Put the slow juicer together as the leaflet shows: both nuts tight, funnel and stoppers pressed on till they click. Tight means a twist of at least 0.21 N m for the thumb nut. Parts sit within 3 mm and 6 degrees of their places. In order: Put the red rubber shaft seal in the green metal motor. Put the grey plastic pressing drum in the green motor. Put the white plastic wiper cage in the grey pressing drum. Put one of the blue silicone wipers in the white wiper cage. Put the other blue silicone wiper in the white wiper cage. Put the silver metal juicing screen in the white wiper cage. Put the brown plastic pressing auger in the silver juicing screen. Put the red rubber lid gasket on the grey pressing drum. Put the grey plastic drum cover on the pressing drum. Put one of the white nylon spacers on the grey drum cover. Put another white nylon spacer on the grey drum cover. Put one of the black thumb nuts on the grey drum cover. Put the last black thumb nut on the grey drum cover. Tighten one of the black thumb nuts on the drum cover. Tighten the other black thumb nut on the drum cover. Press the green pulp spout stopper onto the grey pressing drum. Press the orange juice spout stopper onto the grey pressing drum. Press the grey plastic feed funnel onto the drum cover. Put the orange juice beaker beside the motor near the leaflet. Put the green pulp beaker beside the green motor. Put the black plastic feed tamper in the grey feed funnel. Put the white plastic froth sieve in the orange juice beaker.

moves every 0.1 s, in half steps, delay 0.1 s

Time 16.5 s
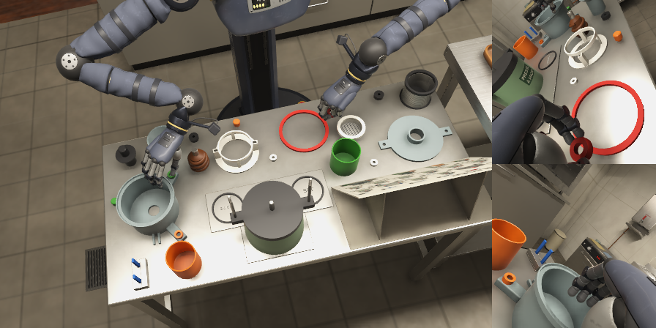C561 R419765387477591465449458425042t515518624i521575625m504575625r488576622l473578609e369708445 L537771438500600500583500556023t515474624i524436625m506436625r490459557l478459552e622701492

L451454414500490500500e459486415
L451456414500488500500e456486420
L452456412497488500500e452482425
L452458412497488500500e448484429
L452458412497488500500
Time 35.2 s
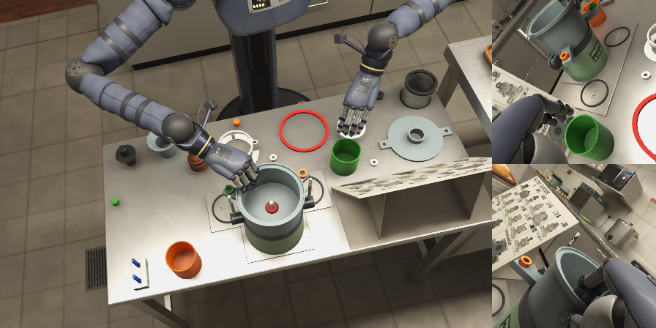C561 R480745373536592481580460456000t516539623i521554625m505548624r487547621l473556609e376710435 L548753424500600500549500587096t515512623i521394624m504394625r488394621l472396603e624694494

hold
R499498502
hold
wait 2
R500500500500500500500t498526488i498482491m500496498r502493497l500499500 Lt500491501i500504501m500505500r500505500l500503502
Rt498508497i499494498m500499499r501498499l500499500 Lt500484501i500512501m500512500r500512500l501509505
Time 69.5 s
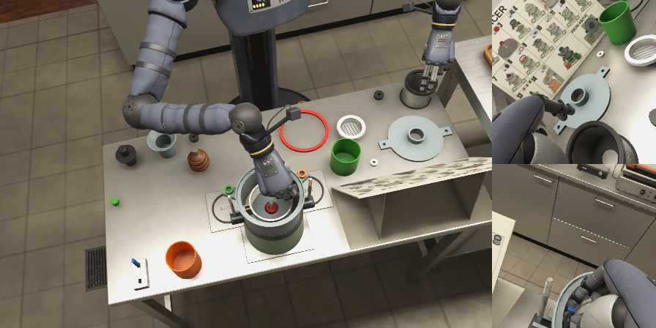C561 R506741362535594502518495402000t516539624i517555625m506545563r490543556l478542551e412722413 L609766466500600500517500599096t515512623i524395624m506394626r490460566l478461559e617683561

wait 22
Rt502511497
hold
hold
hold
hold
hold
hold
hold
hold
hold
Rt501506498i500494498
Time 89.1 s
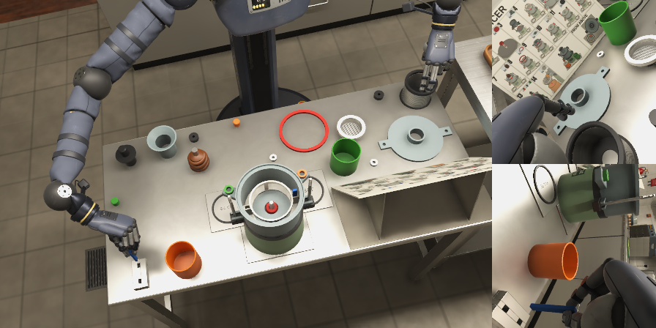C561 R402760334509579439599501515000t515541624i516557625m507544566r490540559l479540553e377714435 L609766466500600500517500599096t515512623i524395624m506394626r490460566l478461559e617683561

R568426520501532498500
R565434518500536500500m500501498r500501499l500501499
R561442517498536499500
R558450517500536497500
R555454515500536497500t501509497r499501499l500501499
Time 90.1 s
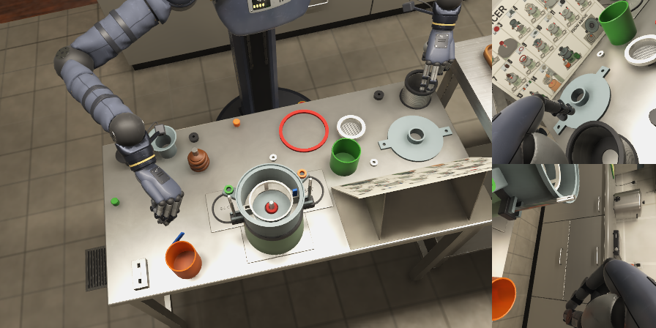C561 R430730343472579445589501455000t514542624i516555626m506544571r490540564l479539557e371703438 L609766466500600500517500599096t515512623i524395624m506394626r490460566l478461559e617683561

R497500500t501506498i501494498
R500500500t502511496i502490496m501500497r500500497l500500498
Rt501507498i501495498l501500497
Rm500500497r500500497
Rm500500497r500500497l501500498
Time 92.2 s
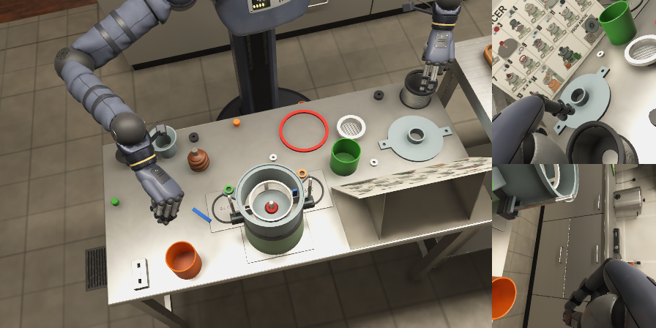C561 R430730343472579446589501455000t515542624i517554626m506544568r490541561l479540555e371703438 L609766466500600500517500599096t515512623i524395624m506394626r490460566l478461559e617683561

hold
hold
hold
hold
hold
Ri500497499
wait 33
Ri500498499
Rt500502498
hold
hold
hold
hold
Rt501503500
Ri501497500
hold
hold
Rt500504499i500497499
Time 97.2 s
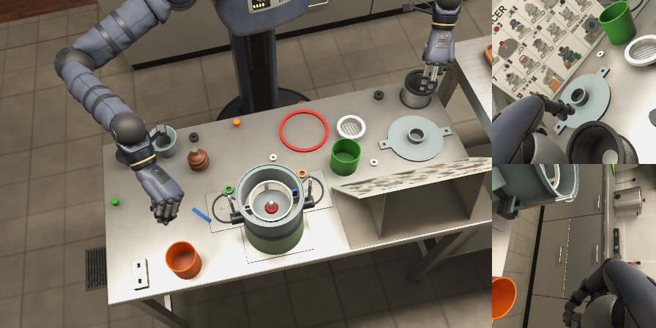C561 R430730343472579446589501455000t515542624i517554626m506544568r490541561l479540555e371703438 L609766466500600500517500599096t515512623i524395624m506394626r490460566l478461559e617683561

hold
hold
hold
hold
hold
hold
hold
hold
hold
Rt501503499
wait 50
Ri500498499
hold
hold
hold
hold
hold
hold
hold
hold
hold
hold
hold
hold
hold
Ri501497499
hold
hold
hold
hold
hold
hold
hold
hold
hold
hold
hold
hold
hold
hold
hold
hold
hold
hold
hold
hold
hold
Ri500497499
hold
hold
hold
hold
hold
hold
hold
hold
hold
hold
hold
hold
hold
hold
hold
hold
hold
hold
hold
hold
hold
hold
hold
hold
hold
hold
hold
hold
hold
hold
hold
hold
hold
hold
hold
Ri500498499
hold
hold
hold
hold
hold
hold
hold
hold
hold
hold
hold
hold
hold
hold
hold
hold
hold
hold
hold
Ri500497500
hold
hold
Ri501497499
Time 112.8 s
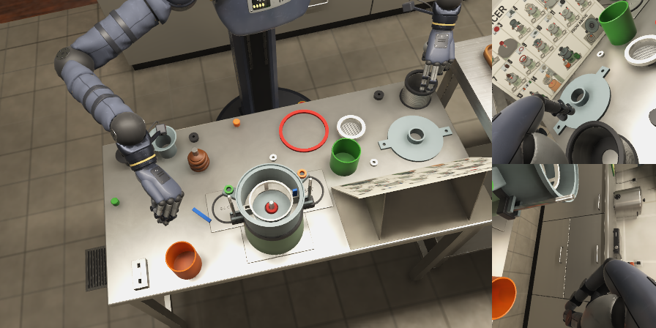C561 R430730343472579446589501455000t515542624i517554626m506544568r490541561l479540555e371703438 L609766466500600500517500599096t515512623i524395624m506394626r490460566l478461559e617683561

hold
hold
hold
Ri500497499
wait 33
R485498513504502498500t500502499i500498499 Lt500495501i500505501m500505500
R466496527509506495500t500496500i500503500m500500502r500500501l500500501
R449494539516510489500t500488500i499510500m500500504r500500502l500500502
R440494545523512487500t500484500i499513500m500500506l500500503 Lt500495501i500502500m500501500
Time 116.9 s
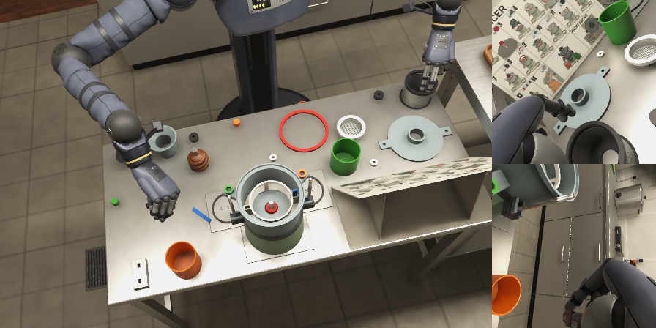C561 R427730346472581449588501453000t515542624i517554626m506544569r490541561l479540555e369700441 L609766466500600500517500599095t516508624i523399625m506398625r490460566l478461559e617683561

R444496540527512485500m500500502r500500502l500500502 Lt499500500i501500500m500501500
R451496533528514484500t500494500i499506500m500500502r500500502l500500502 Li500499500
R455498531526516482500r500500502 Li500499500
R457498530526516482500r500500502
R454498530526514480500l500499501
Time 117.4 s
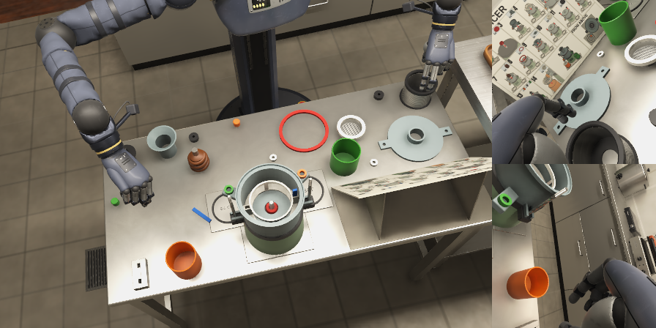C561 R413729357480594472582500442014t515527624i516567626m506544574r490541564l478540559e363689451 L609766466500600500517500599093t515507624i524399625m506399625r490460566l478461559e617683561

R451500533526514480500t500501500r500499501
R444506540525514481500
R441510543521512483500l501500500
R452514536515508487500
R468518525509506492500
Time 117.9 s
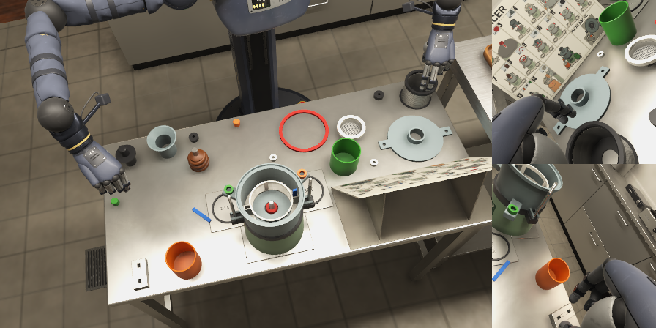C561 R399730368496600496573500432013t515527624i515567626m506544574r490540566l478539560e360678460 L609766466500600500517500599093t515507624i524399625m506399625r490460566l478461559e617683561

R484512511
R496504502t500501501
hold
hold
hold
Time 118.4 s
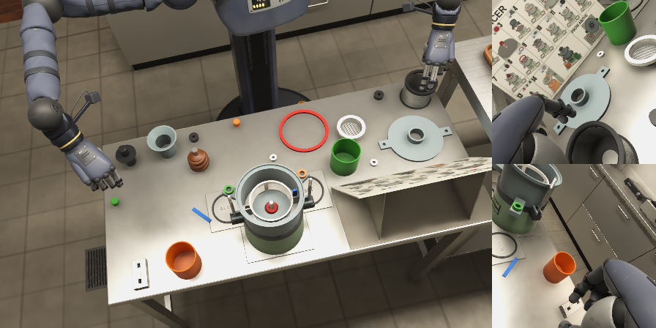C561 R395733372500600500572500430012t515528625i515567626m506544574r490540566l479539560e359675463 L609766466500600500517500599093t515507624i524399625m506399625r490460566l478461559e617683561

R500490500e500494500 L500490500e500490500
R500476500e500480500 L500474500e500476500
R500460500e500468500 L500460500e499466502
R500454500e500464500 L500456500e498464503
R500458500e500466500 L500460500e498466503
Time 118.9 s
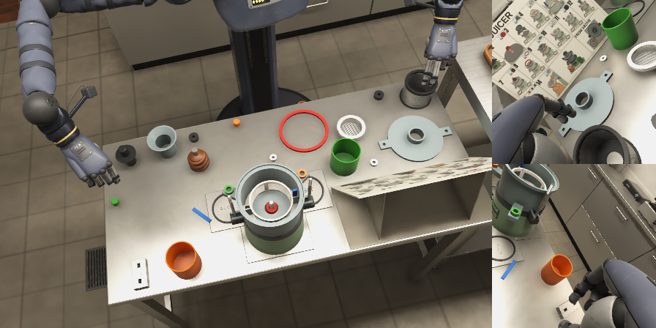C561 R395726372500600500572500430012t515528625i515567626m506544574r490540566l479539560e359672463 L609759466500600500517500599093t515507624i524399625m506399625r490460566l478461559e616679561

R500466500e500468500 L500466500e499468502
R500472500501500498500e500470500 L500470500e500470500
R500472500e500470500 L500470500e500470500
R500472500e500470500 L500470500e501470498
R502468501e500468500 L500468500e501468498
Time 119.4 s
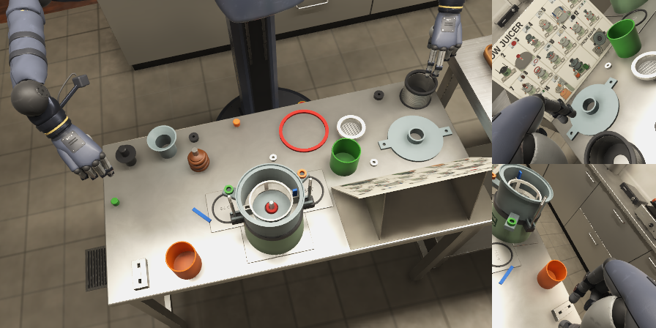C561 R395717371500600500572500430012t515528625i515567626m506544574r490540566l479539560e360663463 L609750466500600500517500599093t515507624i524399625m506399625r490460566l478461559e616670562

R502470501e500466500 L500472500e502466497
R500482500e500470500 L500484500e504470495
hold
hold
hold
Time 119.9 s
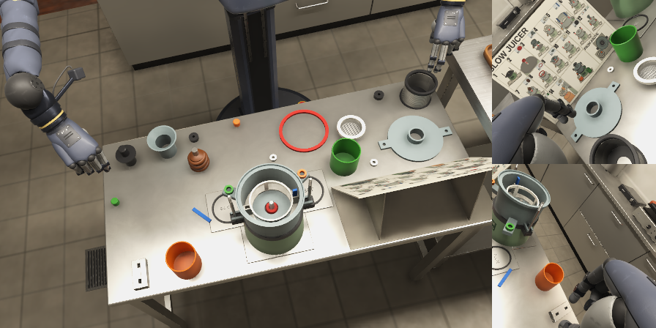C561 R395712372500600500572500430012t515528625i515567626m506544574r490540566l479539560e359655463 L609746466500600500517500599093t515507624i524399625m506399625r490460566l478461559e617663561

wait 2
Rt500498500i499503501
Rt500488502i499515503
Rt500473501i499528500
Rt500465499i500533496
Rt500471497i501525495
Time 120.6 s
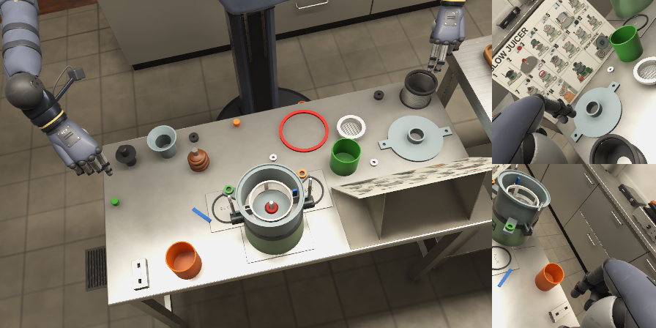C561 R395712372500600500572500430031t515517626i514583628m506544574r490540566l479539560e359656463 L609745466500600500517500599093t515507624i524399625m506399625r490460566l478461559e617663561

hold
Ri501504499
hold
Rt500504501i500499500
R507514501500504500500t500513501i499490502
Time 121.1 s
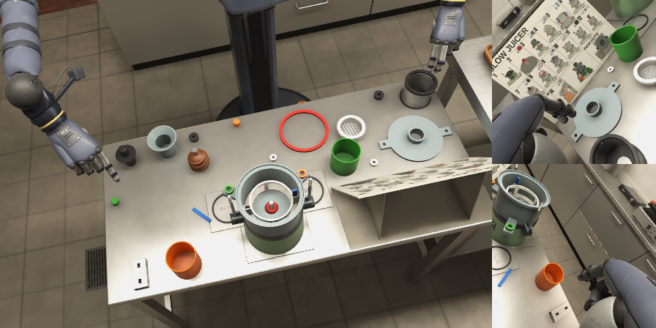C561 R395712372500600500572500430072t515489623i516607623m506544574r490540566l479539560e359656463 L609745466500600500517500599093t515507624i524399625m506399625r490460566l478461559e617663561

R519534502501510498500t500515500i499489502
R532556502502520497500t500512497i500485498
R542574502502528497500t500509492i500487493
R544578502502532497500t501511485i501487487
R539572502504536495500t501510486i501489485
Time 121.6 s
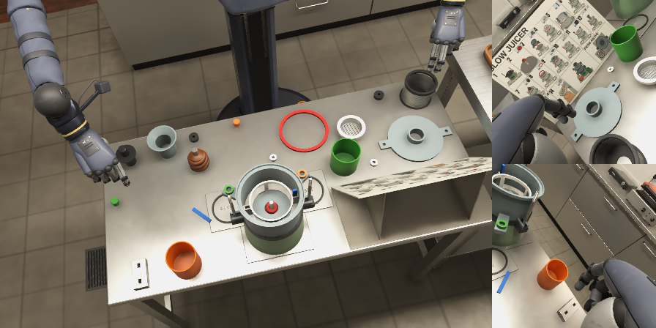C561 R403726372502600502559500419042t515508620i515586621m506544574r490540566l479539560e360656462 L609745466500600500517500599093t515507624i524399625m506399625r490460566l478461559e617663561

R533560503504536495500t501511489i501490489
R530552503502536494500t501510495i501490495
R529548502502538494500i501491499
R524546501502538494500t500503500i500495500
R523544500502536494500t500504500i500495500
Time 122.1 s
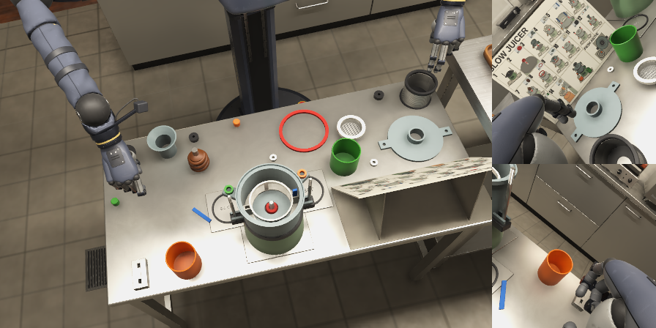C561 R412742373509600503528501404019t517523606i517570608m506544574r490540566l479539560e361661457 L609745466500600500517500599093t515507624i524399625m506399625r490460566l478461559e617663561

R523544500501536493500t499497500i500499499
R522542502499538494500t500498500i500499500
R522542502499538494500t501502500i500499500
R523542503499538494500t501504500
R523544503499536494500t501505500
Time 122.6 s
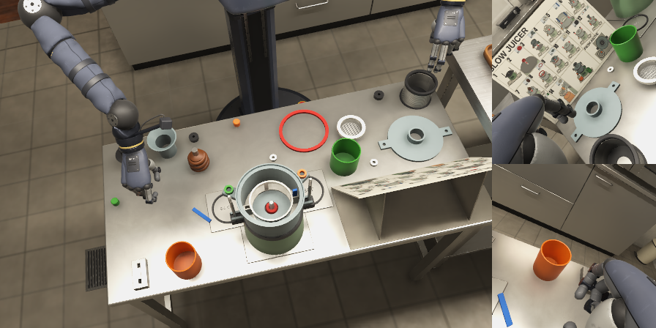C561 R418754373515599499494500400016t517524607i517567608m506544574r490540566l479539560e362672452 L609745466500600500517500599093t515507624i524399625m506399625r490460566l478461559e617663561

R524548501498536493500t500501499i500498499
R526550502498538493500t500499500i500499500
R530556503498538493500t500499500i500499500e527564478
R533562503498536496500t500503499i500497499m500500498r500501499l500500499
R539572502498534496500t499500500i500499500m499500500r500501500l500499500
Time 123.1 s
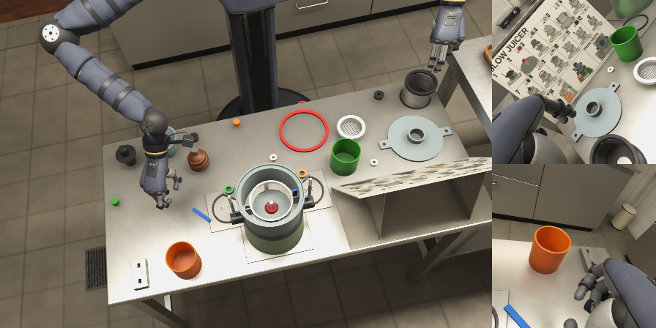C561 R426768373520598492460500409014t517526606i517566608m506544574r490540566l479539559e367687447 L609745466500600500517500599093t515507624i524399625m506399625r490460566l478461559e617663561

R539584505498534496500t500501500i500501500m500500501l500500501
R535574504498528496500r500500501l500500501
R523556503497518498500
R512532501498510499500
R503514502
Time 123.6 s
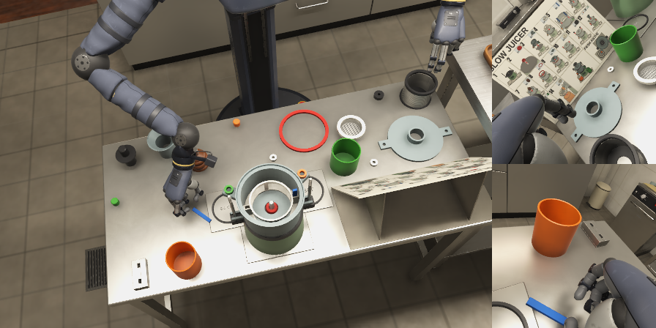C561 R435786373520597485439500421012t517528606i518566607m506544575r490541566l479539560e379708444 L609745466500600500517500599093t515507624i524399625m506399625r490460566l478461559e617662561

hold
hold
R500512500498498499500
R500524497497498498500
R501532498497498498500
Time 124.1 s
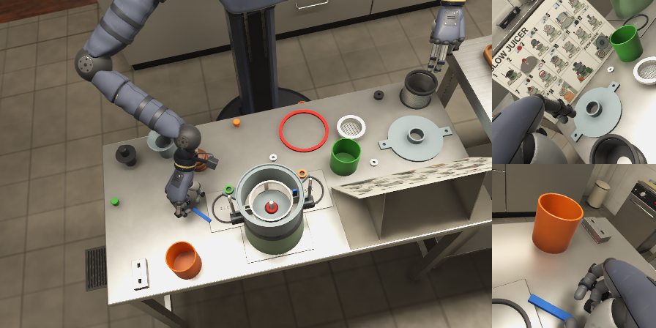C561 R435789374521596484438500421012t517528606i517566607m506544575r490541566l479539560e380710445 L609745466500600500517500599093t515507624i524399625m506399625r490460566l478461559e617662561

R500534500497500498500
R502532501498500499500
R500526500
R500516500
hold
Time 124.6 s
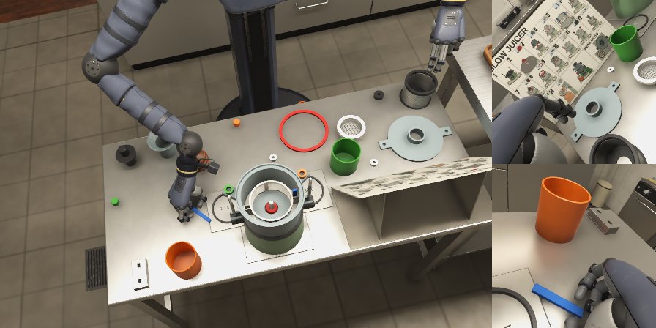C561 R435797373522596483439500421012t517528606i517566607m506544575r490541566l479539560e382715446 L609745466500600500517500599093t515507624i524399625m506399625r490460566l478461559e617662560

hold
Rt500504500i500495500
hold
hold
Rt500502501i500495501
Rt500502501
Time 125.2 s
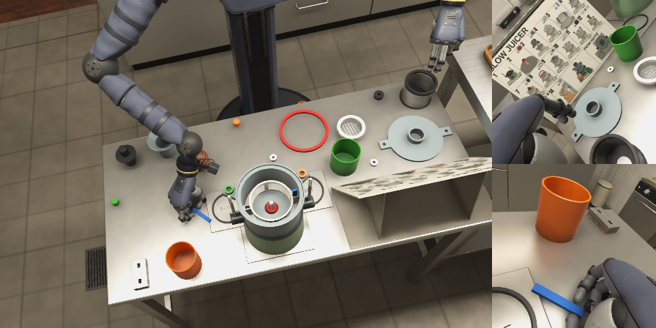C561 R435797373522596483439500421006t518531606i518562607m506544575r490541566l479539560e383715446 L609745466500600500517500599093t515507624i524399625m506399625r490460566l478461559e617662560

Ri501495500
Rt500503500i501495500
Rt500503500i501495500
Rt500500499i500499500
Rt500502499i500498498m500500498r500500499l500500498
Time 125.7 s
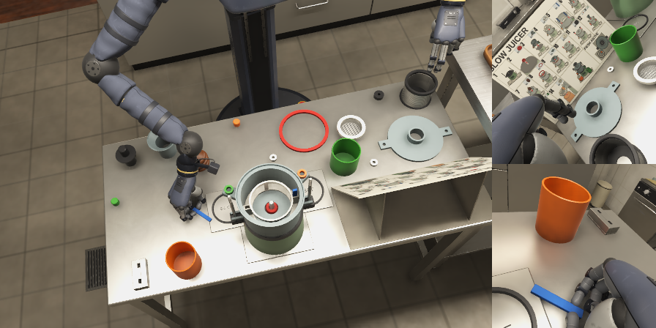C561 R435797373522596482439500421001t518534606i519556608m506544575r490541566l479539560e383715446 L609745466500600500517500599093t515507624i524399625m506399625r490460566l478461559e617662561

Rt500504497i500496496m500500497r500500497l501500497
Rt501505498i501495497m500500497
Rt500506498i501494498m500500497r500500497l501501497
Rm500500497r500500497
Rt500505498m500500497l500500498
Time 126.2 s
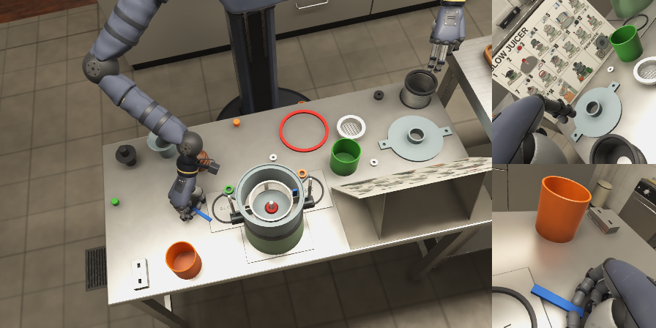C561 R435797373522596482439500421000t518535605i519556607m507544571r490540563l479539557e383715446 L609745466500600500517500599093t515507624i524399625m506399625r490460566l478461559e617662561

Rm500500497r500500497l500500498
hold
Rm500500497r500500497l500501498 Lm500501500
Lt500501500i497498500m499514499
Rm500500497r500501497l500501498 Lt500503499i494497499m498542484
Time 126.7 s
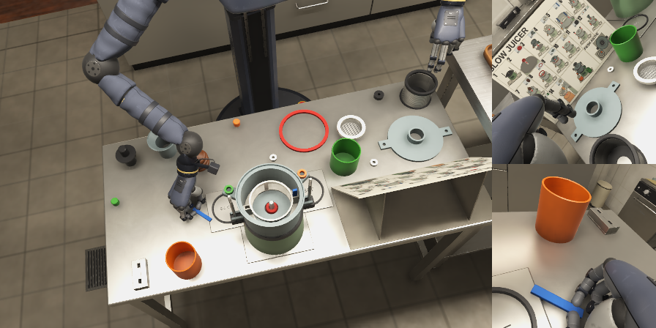C561 R435797373522596482439500421000t518535606i519556608m507544566r490540559l479540553e383715446 L609745466500600500517500599092t515507624i524399625m506400625r490460566l478461559e617662561

Lt501505499i494496499m500553460
Li494498499m501539454
Rm500501498r499501499l500501499 Lm502516465
Lt500501500
Li500499500
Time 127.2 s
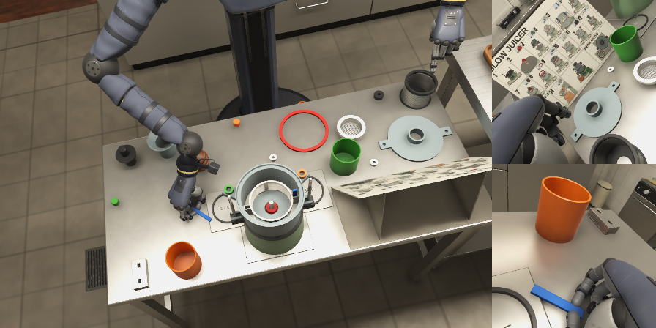C561 R435797373522596482439500421000t518535606i519556608m507544563r490542556l478541551e383715446 L609745466500600500517500599072t515512623i515395624m506456577r490460566l478461559e617662560

hold
R499492502 L489496494t500492501i500508501
R499472502498498499500e485478496 L471488485500502500500t500486502i500511502
R500446500495494494500t501504498i501495497r500501499 L447478474500504503500t500485501i500516501
R503428502493488489500t501502499i501497498r500501500 L425470462501506506500i500513500
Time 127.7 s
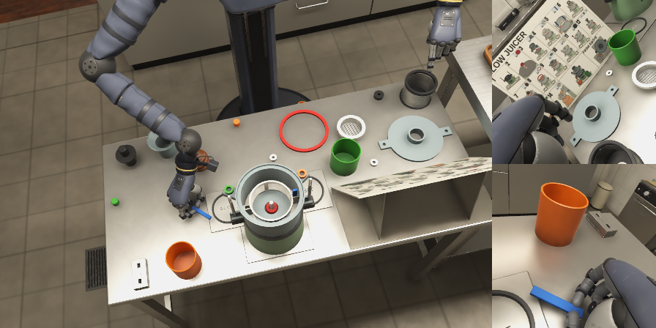C561 R435793373523596482440499420000t517535606i519555608m507545563r490542556l478542551e381713446 L605744464500600500518500598059t515504624i515404625m506457574r490460566l478461559e617663560

R507422508491482485500m500500502r500500501l501499501 L412464457501508506500i500511500
R511424509491478483500i500498499m500500503r500500502l501499502 L409462454501510506500i500512500
R514432511489478481500t500502499i500497498 L408464452502512507500t500499498i500512500
R517440514490478480500t500503499 L408464452502514507500t500491500i500512500
R520450513492480481500t500502499 L408464452503514510500t500488500i500512500
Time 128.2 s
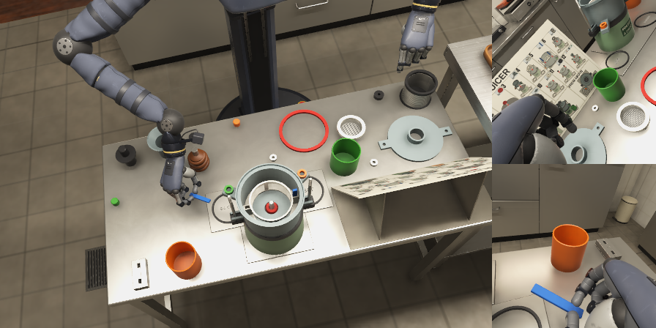C561 R438772376540589479455499411001t518534606i519556608m507545565r490542558l479541553e370698449 L580734452494600502527499596040t515495624i515424626m506457574r490460566l478461559e623667546

R519456512492480481500t500503499i501496498 L409464454503516512500t500489500i500505500
R519462512493478479500t500502499i501497499m500500499l500500499 L409464454503518512500t500490500i500506500e514510397
R520464513493478479500 L408464452504520511500t500490500
R520468513494480478500m500499501l500500501 L408464452504520511500t500489500
R520472513496480479500r500500501 L408466452506520512500t500497499i500505499
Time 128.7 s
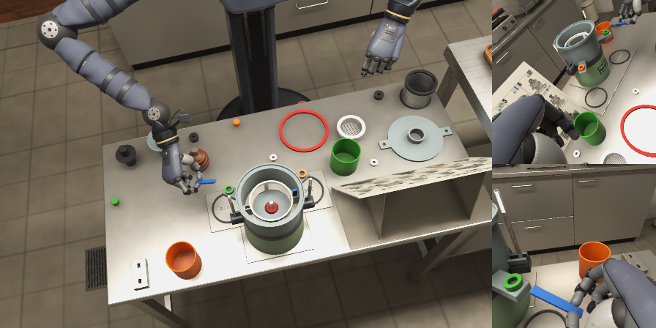C561 R445761379560578483473499404001t518534606i519556608m507545565r490542558l478541552e365687452 L554724439485599507543499591018t515478625i516434626m506457574r490460566l478461559e628671518

R520474513496478479500 L408464452506520512500t500494499i501508498m500500497r500499498l501500498
R520478513496478479500 L408464452504518511500t500499500i500501500m499500500r499500500l501500500e472492387
R520480513499478479500 L408466452504516508500t500495499i500502499m500500499r500500499
R522480514499478479500r500499500 L407466453504514508500t500499500i499495501m500500502r500500501
R520482513499480479500m500500501 L406466452504512508500
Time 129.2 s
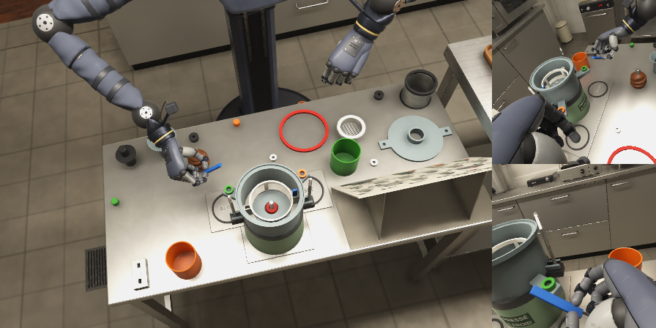C561 R451754384576565495494500400001t518534606i519556608m507544566r490542559l478541554e363684454 L529714426478596516558499582009t516472624i516439625m506457573r490460565l479461559e621671487

R520482513502480478500 L407468453504512508500m500500501e442486405
R521482512502480478500e504536518 L409470454504510505500e436486412
R523482513502478478500e509532512 L410472453502508504500e431490419
R526482512502478478500 L422480460502506504500
R526486512503480480500 L445496473500504503500
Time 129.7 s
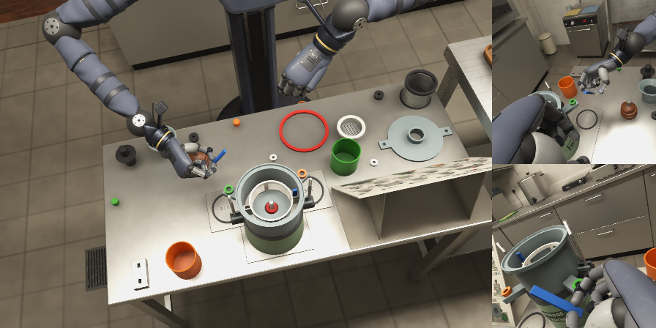C561 R458748388587548512514500401001t518534606i519556608m507544567r490541559l478541554e364692460 L503706414475594522566499576011t515472624i515435625m506457574r490460566l479461559e604668461

R527484514503480480500 L469500484
R528486516505478481500 L489502494
R528486516506478479500
R529484515508480481500
R531486516508480481500
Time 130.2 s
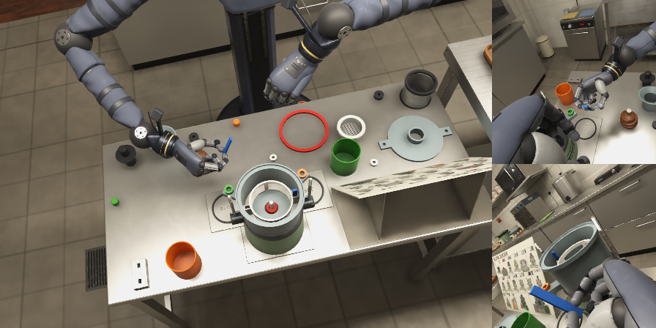C561 R465744392590530531533500406001t518534606i519556608m507544567r490541559l478541554e368701458 L497706411475594523566500575011t515472624i515435625m506457574r490460566l479461559e597668455

R532488517508478481500
R535488517509478482500
R538486519511480483500
R541486522511480483500
R544486524511480483500
